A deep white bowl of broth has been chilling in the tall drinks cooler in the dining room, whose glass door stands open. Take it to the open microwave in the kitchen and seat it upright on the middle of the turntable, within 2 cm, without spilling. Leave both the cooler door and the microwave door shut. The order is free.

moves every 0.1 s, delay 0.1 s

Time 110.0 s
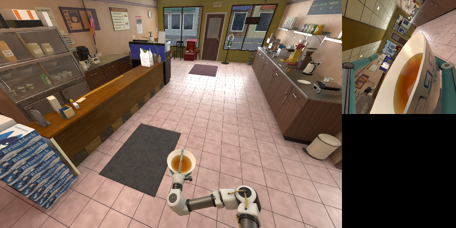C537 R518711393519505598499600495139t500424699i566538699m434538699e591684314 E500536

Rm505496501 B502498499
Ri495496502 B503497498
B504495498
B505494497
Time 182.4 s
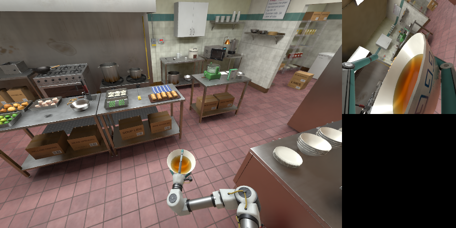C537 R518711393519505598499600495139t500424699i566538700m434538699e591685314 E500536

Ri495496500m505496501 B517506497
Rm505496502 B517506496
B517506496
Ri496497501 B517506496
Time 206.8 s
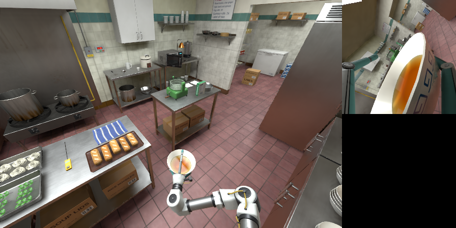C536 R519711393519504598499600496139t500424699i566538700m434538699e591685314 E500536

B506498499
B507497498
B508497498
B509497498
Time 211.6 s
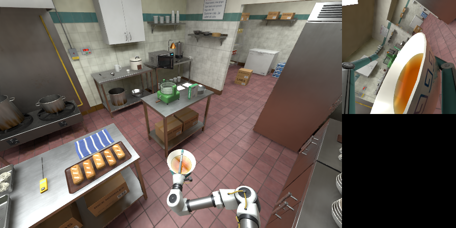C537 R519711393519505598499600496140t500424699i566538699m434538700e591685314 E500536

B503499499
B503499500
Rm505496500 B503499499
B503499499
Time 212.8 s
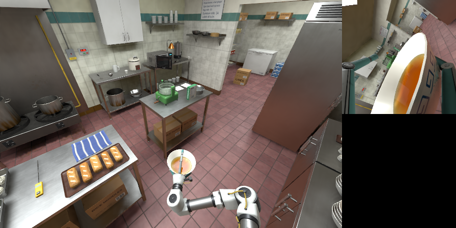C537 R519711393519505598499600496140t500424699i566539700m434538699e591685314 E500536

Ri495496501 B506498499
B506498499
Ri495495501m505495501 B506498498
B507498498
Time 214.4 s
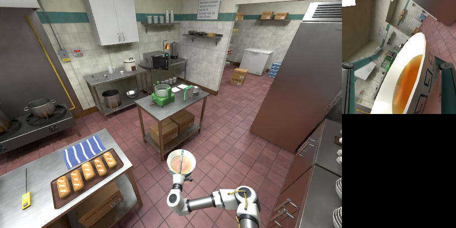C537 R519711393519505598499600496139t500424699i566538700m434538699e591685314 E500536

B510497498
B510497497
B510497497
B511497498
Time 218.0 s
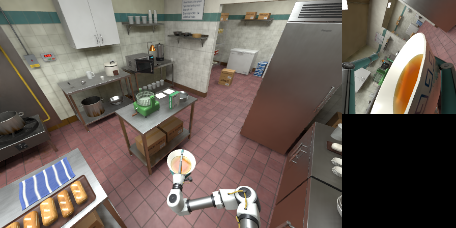C536 R519711393519504598499600496139t500424699i566538700m434538699e591685314 E500536

B516494496
Rm505496502 B516494497
Ri495496500 B516495497
B516495496
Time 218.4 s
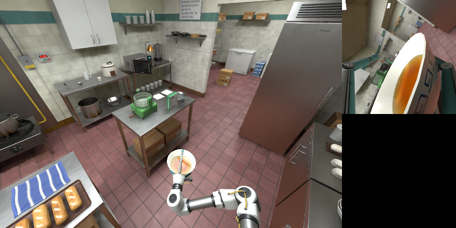C537 R519711393519505598499600496139t500424699i565538700m434538699e591685313 E500536

B516495496
Ri496497501 B517494496
B517494496
B517494496
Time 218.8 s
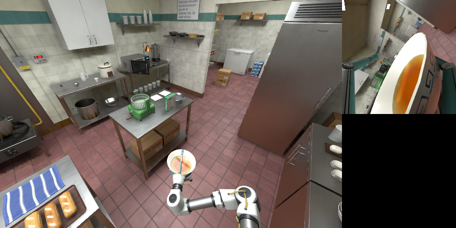C536 R519711393519504598499600496139t500424699i566538699m434538699e591685314 E500536

B516495496
B517495496
Ri496496502 B517495496
B517494496
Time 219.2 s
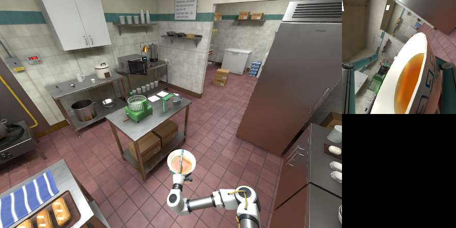C536 R519711393519504598499600496139t500424699i566538699m434538699e591685314 E500536

B517494496
B517494496
B517495496
Rm506496501 B517495496
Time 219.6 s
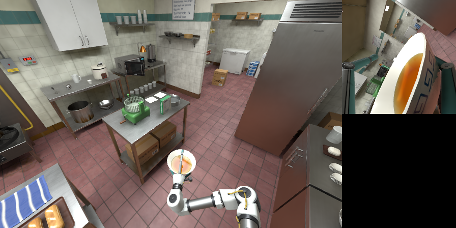C537 R519711393519505598499600496140t500424699i566539700m434538699e591685313 E500536

Ri495495501 B517495496
B517494496
B517494496
B517494496
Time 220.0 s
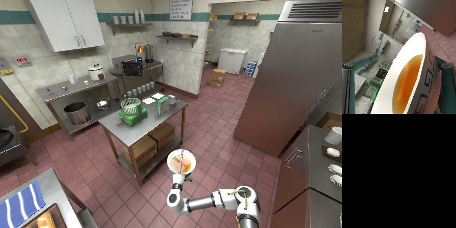C537 R519711393519504598499600496139t500424699i566538699m434538699e591685314 E500536

B517494496
B518494496
Ri495497501 B518495496
B517495496
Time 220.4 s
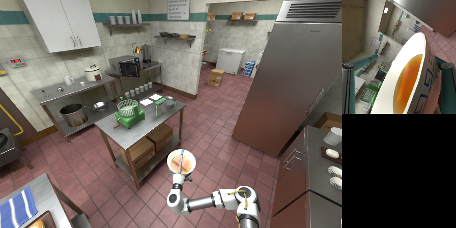C536 R519711393519504598499600496139t500424699i566538699m434538699e591685314 E500536

Rm505496501 B517494496
B517494496
B517494496
B517495496
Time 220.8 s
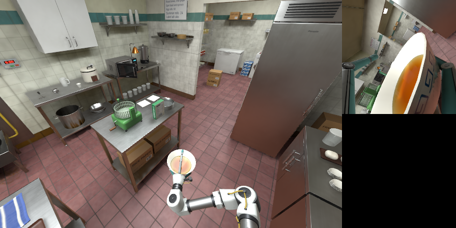C537 R519711393519505598499600496139t500424699i566538699m434538699e591685313 E500536

B518495496
B518494496
B517494496
B517494496
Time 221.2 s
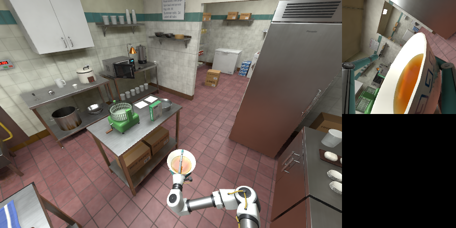C537 R519711393519505598499600496139t500424699i566538699m434538699e591685313 E500536

Ri495496501 B517494496
Rm504496501 B517494496
B517495496
B517495496
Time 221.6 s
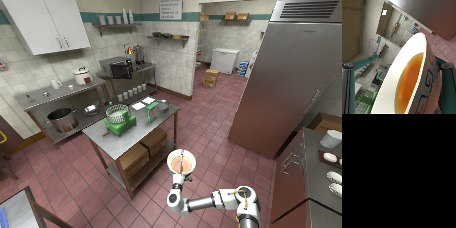C537 R519711393519505598499600496139t500424699i566538699m434538699e591685313 E500536

Rm505496502 B517495496
B517494496
B517494496
B517494497
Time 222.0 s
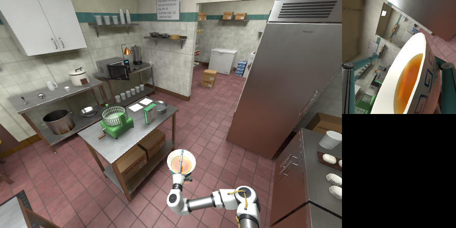C537 R519711393519504598499600496140t500424699i566538699m433539700e591685313 E500536

Rm505495501 B517495497
B517495496
B517495496
B516494496
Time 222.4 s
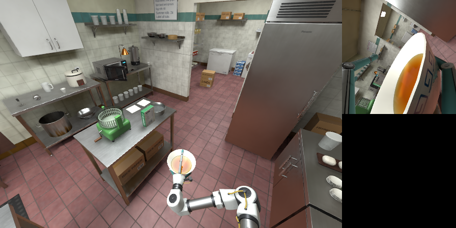C537 R519711393519505598499600496139t500424699i566538699m434538700e591685313 E500536

Rm506496501 B516494496
B516494496
B517495496
B516495496
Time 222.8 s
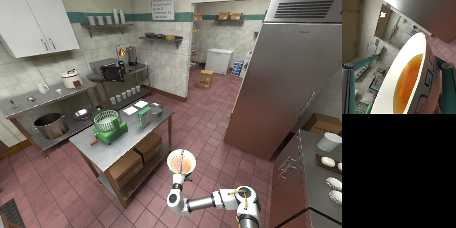C537 R519711393519505598499600496139t500424699i566538699m434538700e591685313 E500536

B516495496
B516495497
B516495497
Rm505496500 B516495496
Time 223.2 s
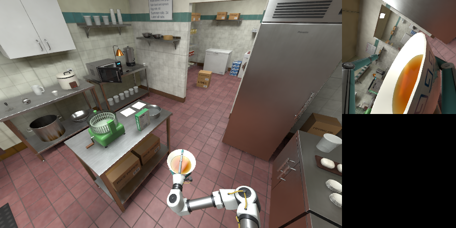C536 R519711393519504598499600496139t500424699i566538699m434538700e591685314 E500536

B516495496
Ri495497502 B516495496
Rm505496501 B515494497
B515495497
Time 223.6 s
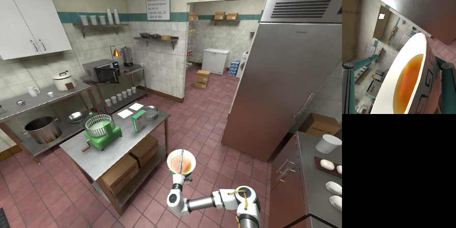C537 R519711393519505598499600496139t500424699i566539700m434538699e591685313 E500536

B515495496
Ri495496501 B515495496
Rm505496502 B515495497
Ri495495501 B515495497
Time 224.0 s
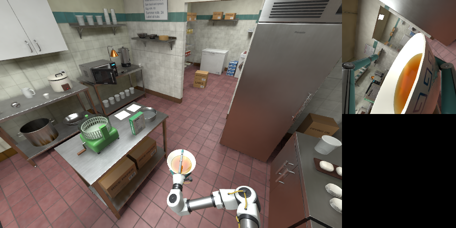C537 R519711393519505598499600496139t500424699i566539700m434538699e591685313 E500536

B514495496
B514495496
R499497498 B514496497
B514496497
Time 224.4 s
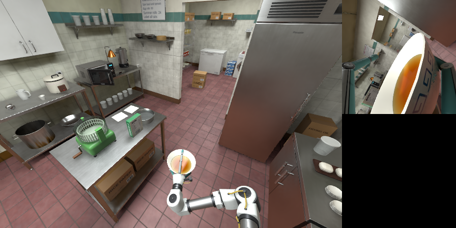C536 R519711393519504598499600496140t500424699i566538700m433538699e591685314 E500536

B514496497
Rm506496501 B514495497
B514495497
Ri496496500 B514495497
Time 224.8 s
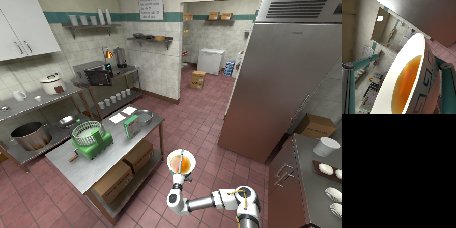C537 R519711393519505598499600496139t500424699i566538700m434539699e591685314 E500536

B513496497
Rm506495501 B513496497
Ri495497501 B513496497
B513496497
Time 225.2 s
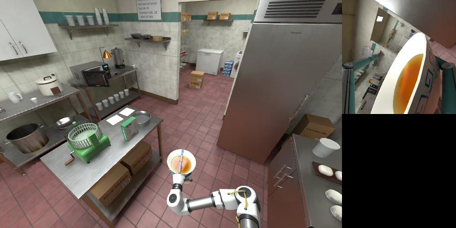C536 R519711393519504598499600496139t500424699i566538699m435538699e591685314 E500536

B512496497
B512496497
Rm505496502 B512496497
Ri495496502 B512496497
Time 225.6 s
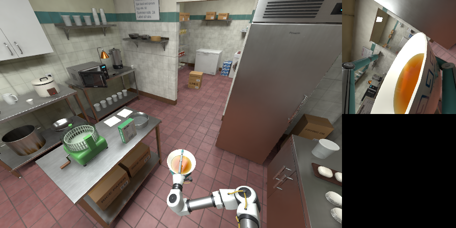C536 R519711393519504598499600496139t500424699i566538699m435538699e591685314 E500536

B512496497
Ri495496502 B511496497
B511496498
B511496498
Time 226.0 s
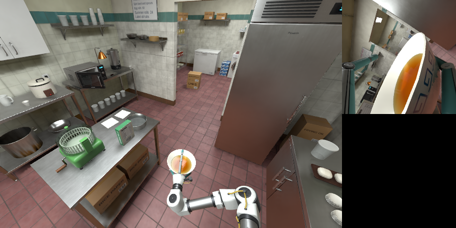C537 R519711393519505598499600496140t500424699i566539700m434538700e591685314 E500536

Rm506495501 B511497497
Ri494495501 B511497497
B511497498
B510496498
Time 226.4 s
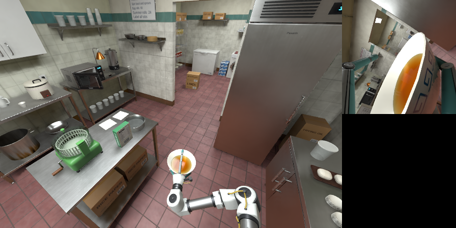C536 R519711393519504598499600496139t500424699i566538700m434538700e591685314 E500536

B509497498
Rm505496500 B510497498
B510497498
B509497497
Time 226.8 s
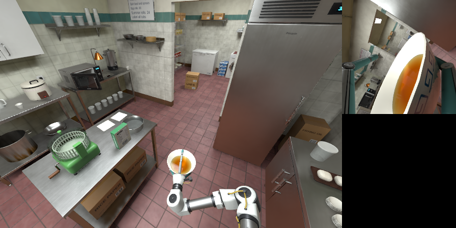C536 R519711393519504598499600496139t500424699i566538699m434538699e591685314 E500536

B509497498
B509497498
B508497498
Ri496497501m505496502 B508497498
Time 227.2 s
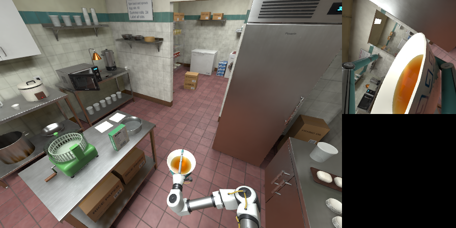C537 R519711393519505598499600496139t500424699i565538699m434538699e591685314 E500536

B508497498
B508497498
B508498498
Rm506496501 B507498498
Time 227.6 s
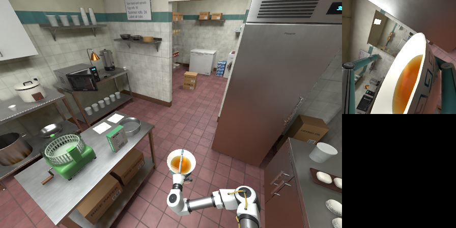C537 R519711393519505598499600496139t500424699i566538699m434538699e591685314 E500536

B507498499
B507498499
B507498498
B506498498
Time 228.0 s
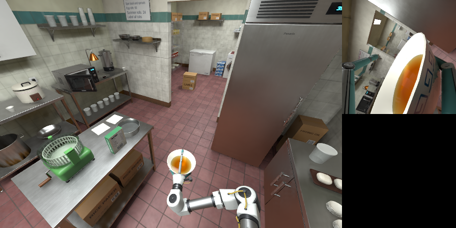C537 R519711393519505598499600496139t500424699i566538699m434538699e591685314 E500536

Rm506495501 B506498499
B506498499
B505498499
B505498499
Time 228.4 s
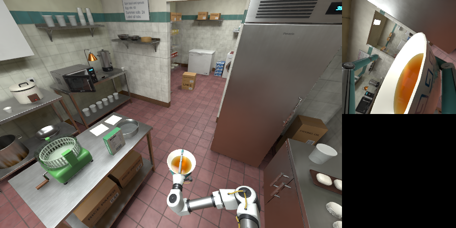C537 R519711393519505598499600496139t500424699i566538699m435538699e591685314 E500536

B505498499
B505499499
B504499499
B504499499
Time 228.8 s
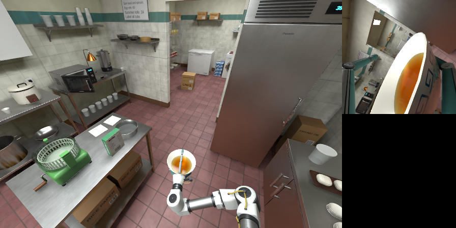C537 R518711393519505598499600496139t500424699i566538699m435538699e591685314 E500536

Rm505496501 B504498499
B504499499
B503499499
Rm505496502 B503499499
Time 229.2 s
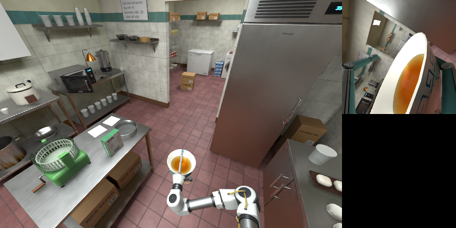C537 R519711393519505598499600496139t500424699i566538699m434538699e591685314 E500536

B503499499
B502499499
Rm505496501 B502499500
hold
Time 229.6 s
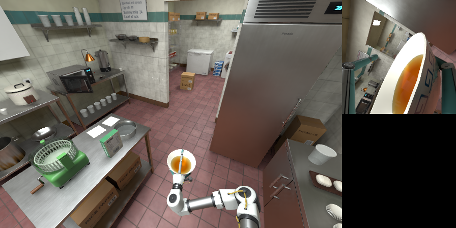C537 R519711393519505598499600496140t500424699i566538699m434538700e591685314 E500536

B502500500
hold
B501499499
hold
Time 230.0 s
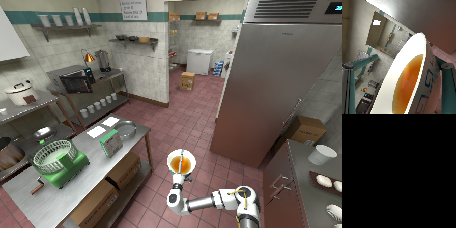C537 R519711393519505598499600496140t500424699i566538699m434538700e591685314 E500536

hold
hold
hold
R499498499500500500500
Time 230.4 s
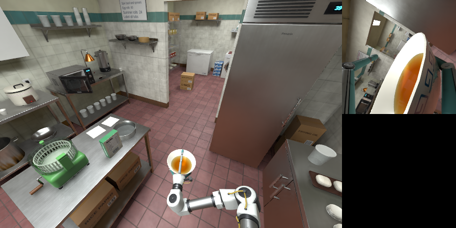C537 R519711393519505598499600496140t500424699i566538699m434538700e591685314 E500536

B501500500
B502499501
Rm506495500 B503498501
B504497501
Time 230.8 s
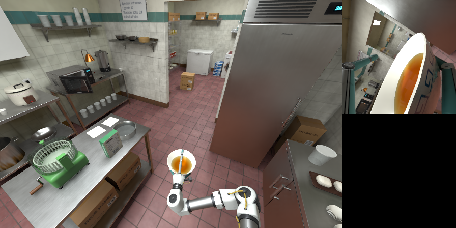C537 R519711393519504598499600496140t500424699i566538699m434538700e591685314 E500536

R500498498 B506497502
Rm505496501 B507496502
B508496502
Rm505496502 B508495503
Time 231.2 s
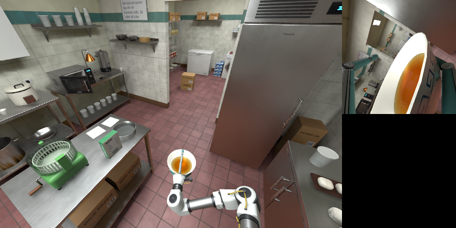C537 R519711393519504598499600496139t500424699i566538699m435538699e591685314 E500536

B508495503
Ri496496502m505496502 B509495503
B509495503
B509495503
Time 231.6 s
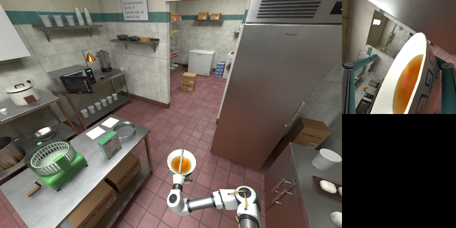C536 R519711393519504598499600496140t500424699i567538700m434538700e591685314 E500536

B509495503
Ri495495501 B509495503
B508496503
B507496502
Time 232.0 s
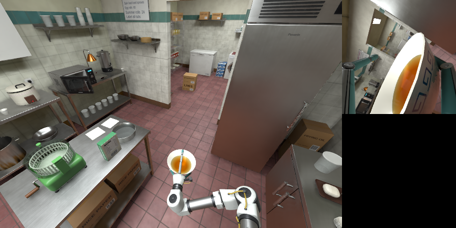C537 R519711393519504598499600496140t500424699i567538700m434538700e591685314 E500536

R498497498i495496500 B506496502
Rm506495501 B505497502
Ri495497501 B504498501
Ri495497501 B503499501
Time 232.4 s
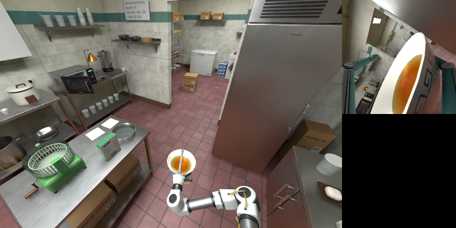C537 R518711393519504598499600496139t500424699i566537699m434538700e591685314 E500536

hold
B501499500
hold
B502499501
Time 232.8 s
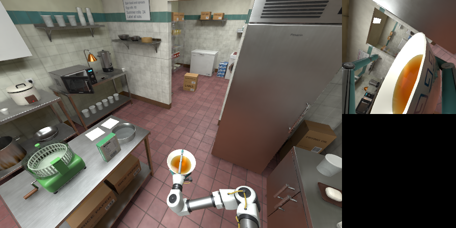C536 R519711393519504598499600496139t500424699i566538699m434538699e591685314 E500536

B503498501
Rm505496501 B505497502
B506496502
Ri494497502 B507496502
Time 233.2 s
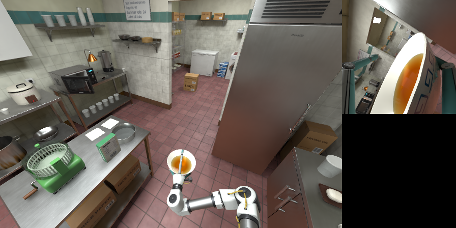C536 R519711393519504598499600496139t500424699i566538699m434538699e591685314 E500536

B507496502
B508496503
Rm505496501 B509495503
Ri494495501 B509495503
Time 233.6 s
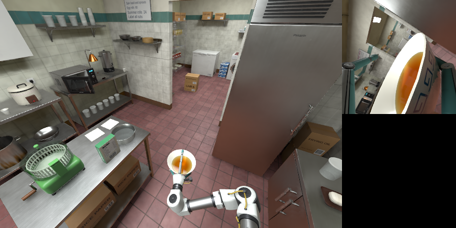C536 R519711393519504598499600496140t500424699i566539700m434538699e591685314 E500536

B509495503
Ri495495501 B509495503
B509495503
B508495503
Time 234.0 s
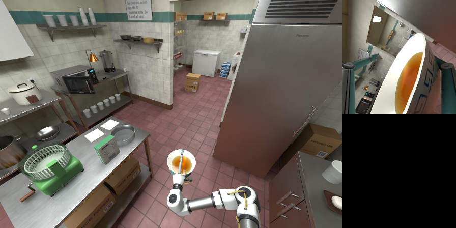C537 R519711393519504598499600496139t500424699i565538700m434538699e591685314 E500536

B508496502
B507496502
B506496502
B505497502
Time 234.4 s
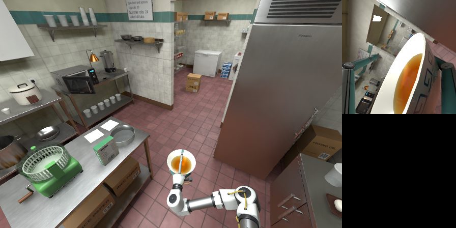C537 R519711393519504598499600496139t500424699i566538700m434538699e591685314 E500536

B504498501
B503499501
hold
B501499500
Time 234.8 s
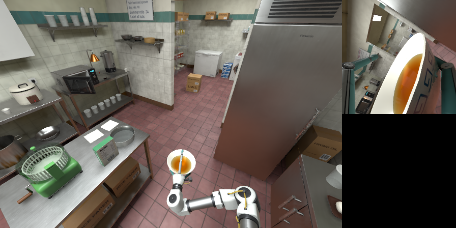C537 R518711393519504598499600496139t500424699i566538700m434538699e591685314 E500536

Ri496497501
B502499501
B504498502
Rm506495501 B505497502
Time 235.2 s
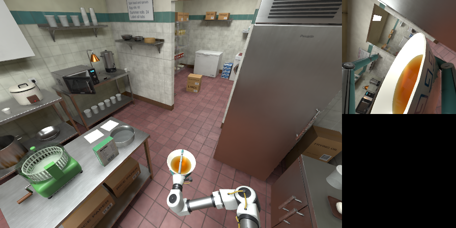C536 R519711393519504598499600496139t500424699i566538699m434538699e591685314 E500536

B506496502
B507496502
B508496502
B508496502
